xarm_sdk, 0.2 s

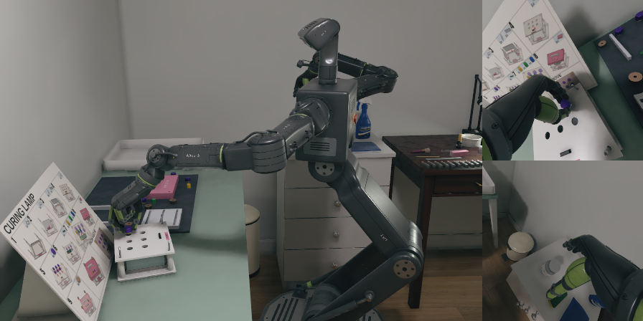R 220 -565 259, 2 -1 -100, 74 -67 2, 96, tips 15 -12 123, 21 106 124, 4 106 125, -13 107 122, -28 104 102. L 466 587 90, 0 0 -100, -82 -57 0, 14, tips 14 -33 124, 24 -63 125, 6 -62 125, -10 -43 56, -22 -42 51. Base. Camera -224 1587 661, 32 -90 -31, -94 -33 -2
right.set_servo_cartesian([219.7, -564.7, 258.6, 178.8, -0.3, 48.1])
right.set_gripper_position(850)
right.move_thumb(15.0, -12.1, 123.1)
right.move_index(21.1, 105.7, 124.2)
right.move_middle(4.0, 106.3, 125.3)
right.move_ring(-12.5, 106.7, 121.6)
right.move_little(-28.2, 104.4, 102.2)
left.set_servo_cartesian([465.6, 586.9, 89.7, -179.8, 0.0, -55.4])
left.set_gripper_position(128)
left.move_thumb(14.3, -33.0, 124.3)
left.move_index(23.7, -62.7, 125.2)
left.move_middle(5.9, -62.2, 124.8)
left.move_ring(-9.9, -43.1, 55.8)
left.move_little(-21.7, -41.6, 51.2)
base.move(0.0, 0.0, 0.0)

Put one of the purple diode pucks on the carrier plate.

right.set_servo_cartesian([219.6, -564.6, 258.7, 178.9, -0.3, 48.1])
right.move_thumb(14.9, -12.0, 123.1)
right.move_index(21.1, 105.6, 124.3)
right.move_ring(-12.6, 106.7, 121.6)
left.set_servo_cartesian([465.0, 587.1, 88.7, -179.8, 0.0, -55.4])
left.set_gripper_position(4)
left.move_thumb(14.5, -43.0, 121.4)
left.move_index(23.0, -58.2, 124.5)
left.move_middle(5.9, -57.2, 122.2)
left.move_ring(-10.0, -43.3, 55.6)
left.move_little(-21.0, -40.7, 52.1)
base.move(-0.1, -0.1, 0.0)
